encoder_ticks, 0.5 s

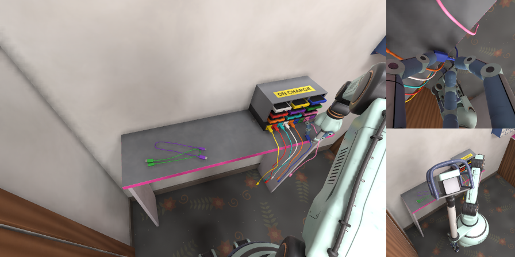R joints 51 48 75 8 52 115, 368 -474 883, 0 1 -100, -99 -17 0, 25, tips 0 -32 147, 13 8 147, -13 7 146. Torso joints 278. Base. Head -15 50. Camera 47 190 1524, 62 -17 -77, -26 -97 0
2625,2596,2903,2133,2645,3358,25,0,-32,147,13,8,147,-13,7,146,278,0,0,2048,1876,2617

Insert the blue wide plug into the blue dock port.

2613,2616,2885,2132,2642,3370,25,0,-32,146,13,8,147,-13,7,146,278,0,0,2048,1876,2617
